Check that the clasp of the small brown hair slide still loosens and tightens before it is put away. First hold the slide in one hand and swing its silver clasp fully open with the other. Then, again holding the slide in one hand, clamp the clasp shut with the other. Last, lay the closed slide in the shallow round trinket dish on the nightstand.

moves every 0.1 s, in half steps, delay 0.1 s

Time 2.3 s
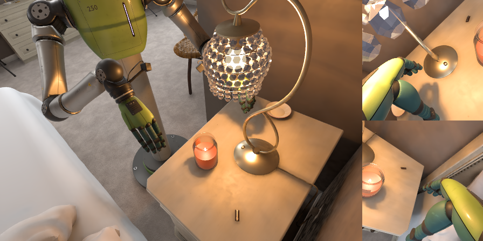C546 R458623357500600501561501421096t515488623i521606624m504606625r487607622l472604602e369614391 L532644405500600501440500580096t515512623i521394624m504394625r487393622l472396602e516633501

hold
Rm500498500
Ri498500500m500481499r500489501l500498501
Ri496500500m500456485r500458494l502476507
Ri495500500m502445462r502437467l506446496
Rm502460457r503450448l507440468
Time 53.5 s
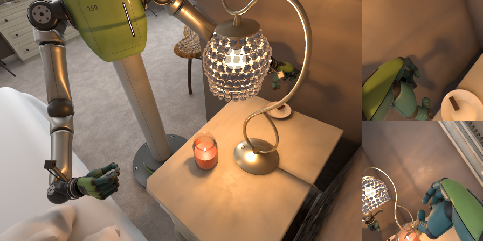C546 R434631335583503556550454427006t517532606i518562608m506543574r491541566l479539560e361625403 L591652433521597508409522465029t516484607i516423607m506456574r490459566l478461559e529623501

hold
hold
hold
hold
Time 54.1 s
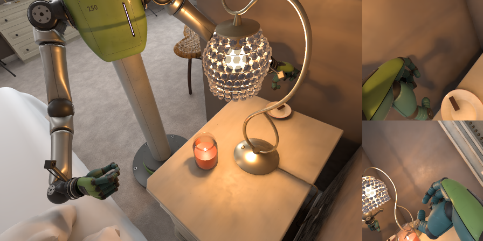C546 R434631335583503556550454427006t517532606i518562608m506543574r491541566l479539560e361625403 L592652433521597508409522465029t516484607i516423607m506456574r490459566l479461559e529623500

done
